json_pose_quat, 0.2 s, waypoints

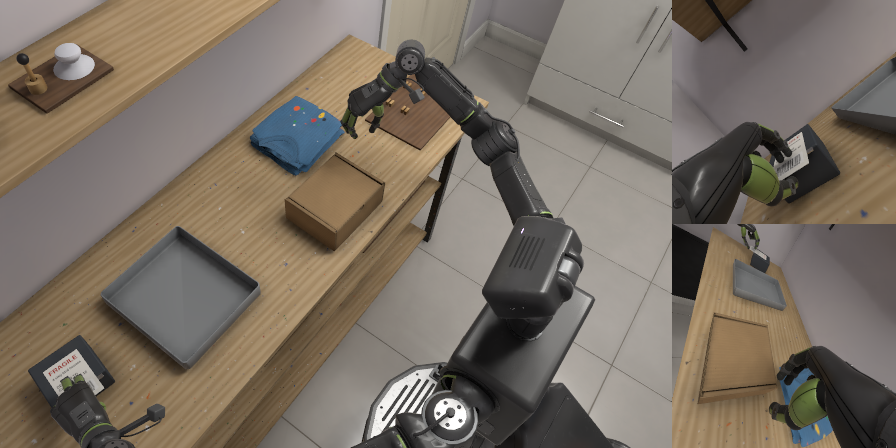R 586 -277 996, 0 0 -100, 59 81 0, 32, tips 15 23 125, 23 70 125, 7 71 125, -10 41 66, -22 39 60. L 651 580 884, 54 -9 -83, -82 13 -55, 28, tips 15 -25 124, 24 -69 126, 6 -68 126, -10 -40 66, -21 -39 59. Base. Camera 57 583 2015, 33 -47 -82, -80 -60 3
{"right": {"position": [0.586, -0.277, 0.996], "rotation": [0.002, 0.312, 0.950, 0.001], "gripper": 0.032, "thumb": [0.015, 0.023, 0.125], "index": [0.023, 0.070, 0.125], "middle": [0.007, 0.071, 0.125], "ring": [-0.010, 0.041, 0.066], "little": [-0.022, 0.039, 0.060]}, "left": {"position": [0.651, 0.580, 0.884], "rotation": [0.186, -0.621, 0.729, -0.219], "gripper": 0.028, "thumb": [0.015, -0.025, 0.124], "index": [0.024, -0.069, 0.126], "middle": [0.006, -0.068, 0.126], "ring": [-0.010, -0.040, 0.066], "little": [-0.021, -0.039, 0.059]}, "base": [0.000, 0.000, 0.000]}

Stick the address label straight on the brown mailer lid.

{"right": {"position": [0.585, -0.277, 0.996], "thumb": [0.015, 0.023, 0.124], "index": [0.023, 0.070, 0.126], "ring": [-0.010, 0.041, 0.065], "little": [-0.021, 0.039, 0.060]}, "left": {"position": [0.650, 0.581, 0.884], "gripper": 0.023, "thumb": [0.015, -0.029, 0.124], "index": [0.024, -0.063, 0.126], "middle": [0.006, -0.062, 0.126]}}
